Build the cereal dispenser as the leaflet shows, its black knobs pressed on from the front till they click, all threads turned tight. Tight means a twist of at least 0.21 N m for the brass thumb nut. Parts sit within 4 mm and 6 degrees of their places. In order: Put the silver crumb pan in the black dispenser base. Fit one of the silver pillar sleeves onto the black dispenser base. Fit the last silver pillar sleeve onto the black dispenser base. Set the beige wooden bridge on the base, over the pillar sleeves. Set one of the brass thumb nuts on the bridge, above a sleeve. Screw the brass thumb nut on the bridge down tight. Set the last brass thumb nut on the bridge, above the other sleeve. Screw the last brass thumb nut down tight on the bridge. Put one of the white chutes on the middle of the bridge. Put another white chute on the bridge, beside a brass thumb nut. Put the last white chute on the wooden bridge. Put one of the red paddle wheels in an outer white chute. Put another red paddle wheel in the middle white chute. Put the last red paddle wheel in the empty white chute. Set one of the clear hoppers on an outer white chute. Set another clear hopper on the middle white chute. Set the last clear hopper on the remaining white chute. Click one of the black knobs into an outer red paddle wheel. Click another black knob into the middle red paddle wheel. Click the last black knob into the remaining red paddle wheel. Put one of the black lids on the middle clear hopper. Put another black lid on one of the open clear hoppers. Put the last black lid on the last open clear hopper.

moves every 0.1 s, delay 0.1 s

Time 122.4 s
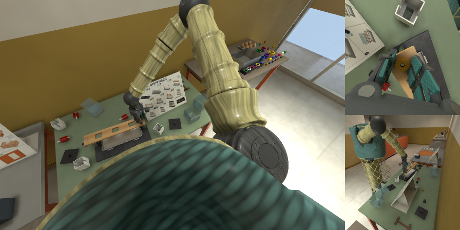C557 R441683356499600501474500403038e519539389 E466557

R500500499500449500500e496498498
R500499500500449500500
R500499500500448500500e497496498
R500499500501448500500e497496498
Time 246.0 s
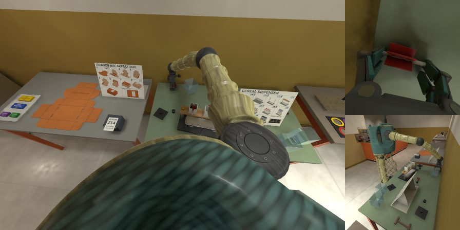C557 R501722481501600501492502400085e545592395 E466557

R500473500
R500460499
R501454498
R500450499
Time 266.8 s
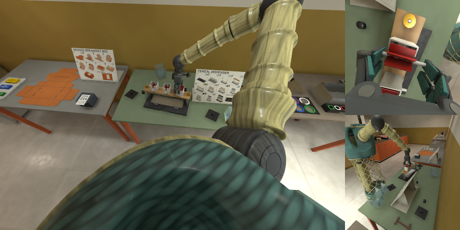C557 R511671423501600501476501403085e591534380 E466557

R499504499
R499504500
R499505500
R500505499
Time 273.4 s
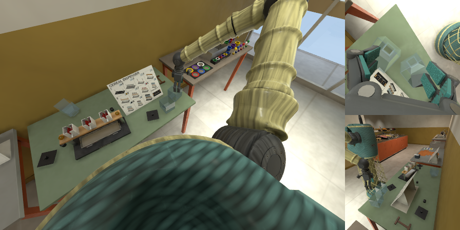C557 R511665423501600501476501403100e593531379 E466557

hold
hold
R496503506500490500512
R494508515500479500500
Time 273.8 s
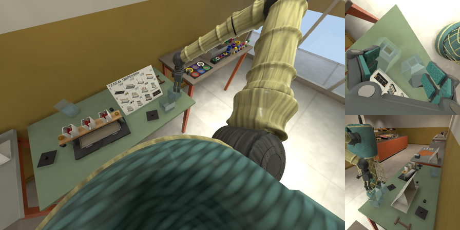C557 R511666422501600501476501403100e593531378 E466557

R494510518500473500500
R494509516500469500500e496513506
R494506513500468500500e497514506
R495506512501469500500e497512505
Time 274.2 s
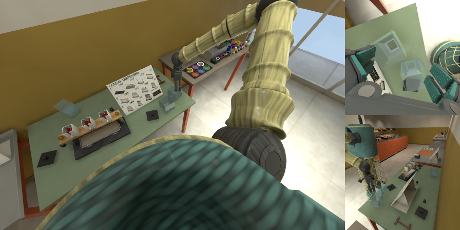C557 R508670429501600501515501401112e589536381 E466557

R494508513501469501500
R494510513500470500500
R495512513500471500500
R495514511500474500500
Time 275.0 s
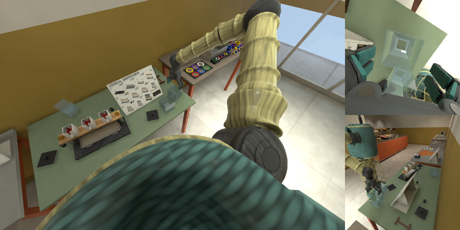C557 R505677439499600502577502436112e584544386 E466557

R499516503e493511505
R498532507e486519509
R499537507e485521509
R499533505500499500500e486520508
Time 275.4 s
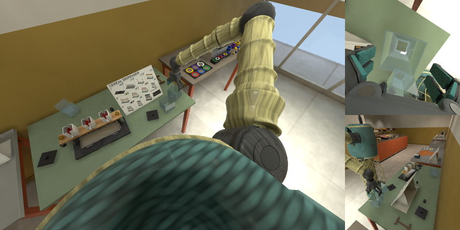C557 R505684440500600502577501436112e581549388 E466557

R499526501
R499518499
R500509499
hold
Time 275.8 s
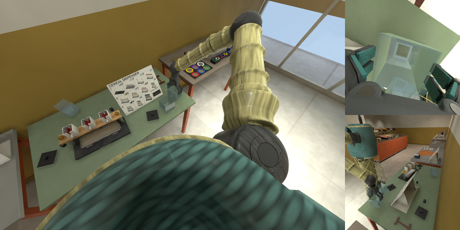C557 R505697441500600501577501437112e576555391 E466557

hold
R500499499
R499500499500500500484
hold
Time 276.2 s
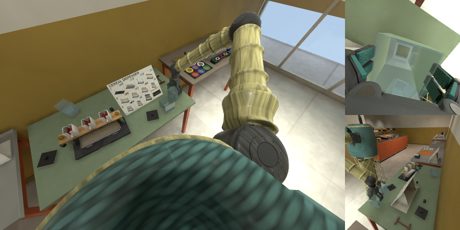C557 R505697441499600502577501437112e576556391 E466557

hold
hold
R500499500
hold
hold
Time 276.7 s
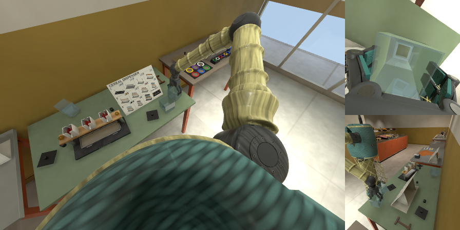C557 R505697441499600501577501437100e576556391 E466557

R500486499
R500471499
R499455499500501500500e517478491
R498445498500502500500e520476489
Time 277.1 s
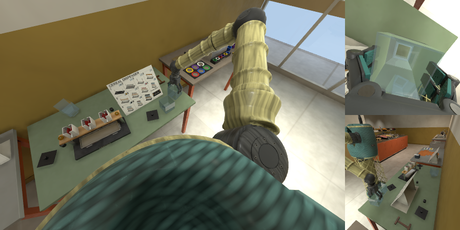C557 R505689441499600502577502437100e578552389 E466557

R494440496500502500500e516474489
R487442492500503499500e511472489
R474449484500503499500
R462459476499503499500
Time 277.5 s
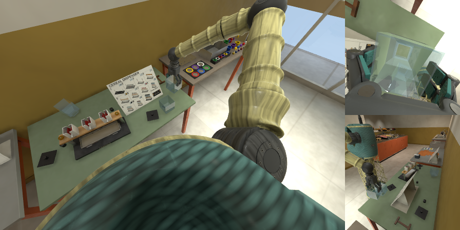C557 R501665439499600502574502433100e585541384 E466557

R452471470499503500500e473478502
R448481467500504500500e467483504
R448487467500504500500e462486505
R448487467499504500500e460486504
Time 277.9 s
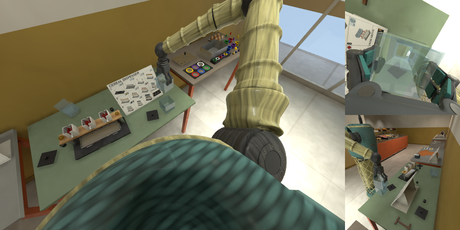C557 R480653426500600502571501429100e575531385 E466557

R448487467500504500500e458485502
R447487466500504501500e457486501
R448487467500504501500e457486499
R448487467500504500500e455487498
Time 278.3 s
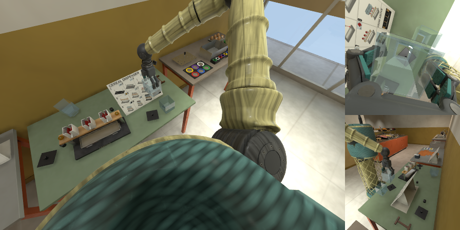C557 R457648411500600502566501425100e557524386 E466557

R448488467500504500500e455490497
R448487467500503501500
R449487467499504501500
R448486467500504500500e454492491
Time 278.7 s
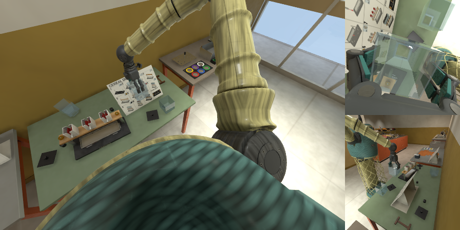C557 R434643397500600502562501421100e536519384 E466557

R448487468500503500500e454494490
R448487467500503501500e454494488
R448487468500504501500e455495487
R449488467500504500500e455497485
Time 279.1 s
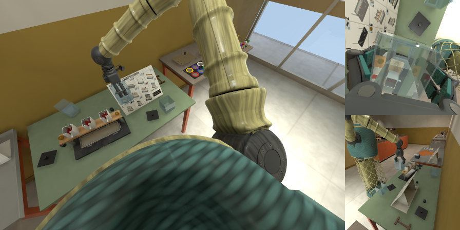C557 R411637382500600501557501418100e515515379 E466557

R448487468500503500500e455498483
R448489468500502501500e456500482
R452495470500502501500e458503483
R457503472500502501500e460508484
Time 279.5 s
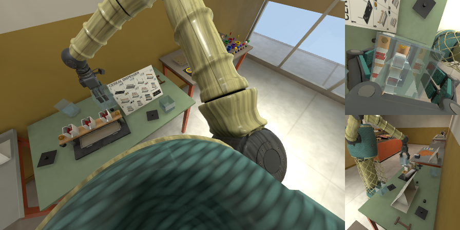C557 R388632368500600501553501415100e495514372 E466557

R470512481e469511489
R483519489500501501500e480512495
R493518496e488511499
R498514499e494508501
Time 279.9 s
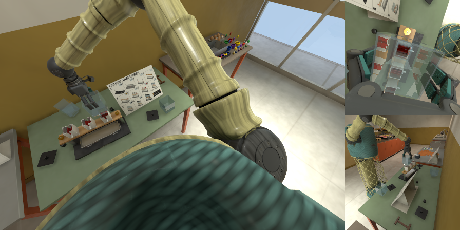C557 R377639361500600501551501414100e481519367 E466557

R500507499e497505501
Re499501500
hold
hold
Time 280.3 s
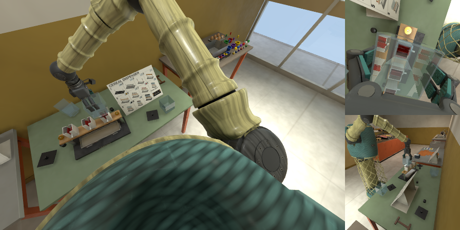C557 R376641360499600501551501414100e479521367 E466557

hold
hold
hold
R501499501
hold
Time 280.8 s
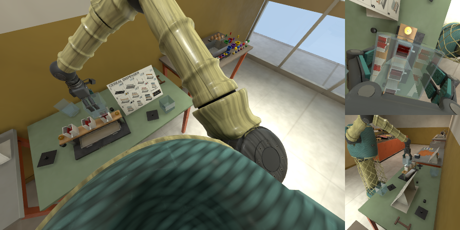C557 R376641360499600501551501414100e479521367 E466557

hold
R500500499
hold
R499500498
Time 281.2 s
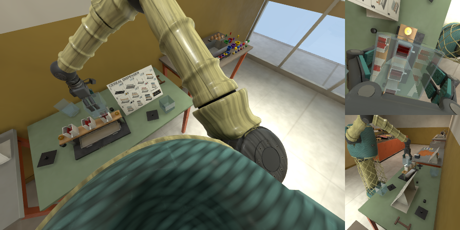C557 R377642361499600501551501414100e479521367 E466557

R499501497
R499502497
R500503499
R500504500
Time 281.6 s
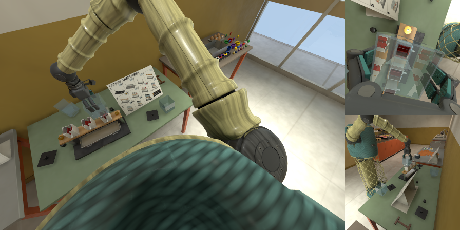C557 R376642360499600501551501414100e479521366 E466557

R500504500
R500503500
R500502500
R500502499
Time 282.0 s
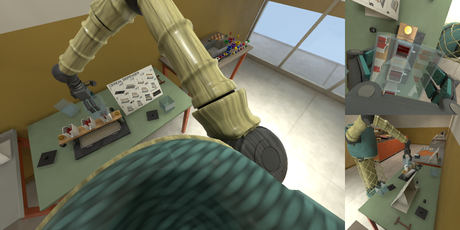C557 R376644360499600501551501414100e478522367 E466557

R500503499
R500503500
hold
hold
R500499500
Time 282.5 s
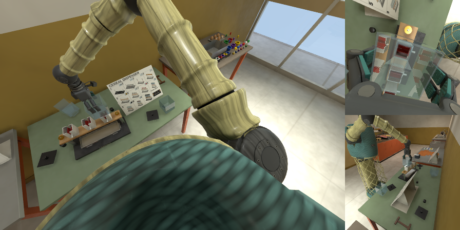C557 R376645360499600501551501414100e477523367 E466557

hold
hold
hold
R500500499500500500512
hold
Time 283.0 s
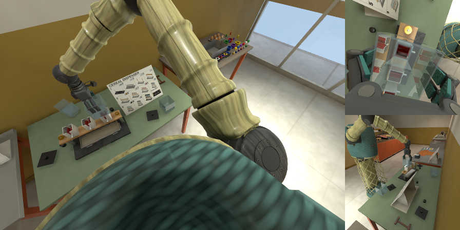C557 R376645360499600501551501414100e477522367 E466557

hold
hold
hold
hold
R500487500
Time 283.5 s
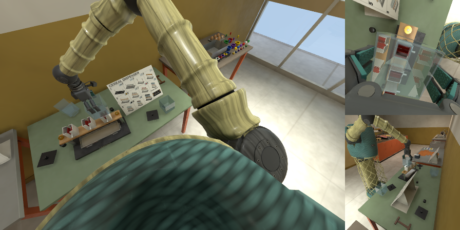C557 R376645360499600501551501414112e477522367 E466557

R503475501
R518472507
R536478514e535481510
R549491520500499500500e544486516
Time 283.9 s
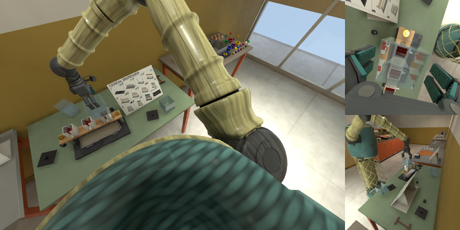C557 R382636362499600501551501414112e483517367 E466557

R555504523500498499500e546492517
R557511523e546496517
R556513523500499499500e546499516
R555515522500498500500e545500514
